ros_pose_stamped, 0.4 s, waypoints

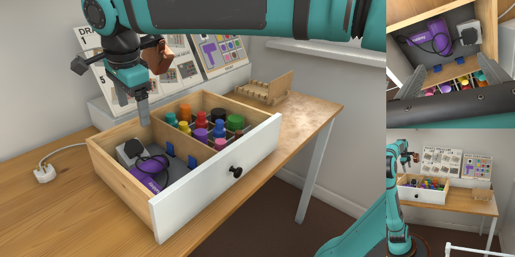R 416 277 230, 15 -1 -99, 91 39 14, 90. Base. Camera -120 281 500, 82 -22 -53, -29 -96 -4
pose: {position: {x: 0.4156, y: 0.2767, z: 0.2302}, orientation: {x: 0.550, y: 0.832, z: 0.039, w: 0.065}}
gripper: {position: 0.0899}
base: {forward: 0.0000, left: 0.0000, turn_left: 0.000}

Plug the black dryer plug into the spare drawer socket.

pose: {position: {x: 0.4005, y: 0.2714, z: 0.2635}, orientation: {x: 0.551, y: 0.835, z: 0.001, w: 0.001}}
gripper: {position: 0.0900}
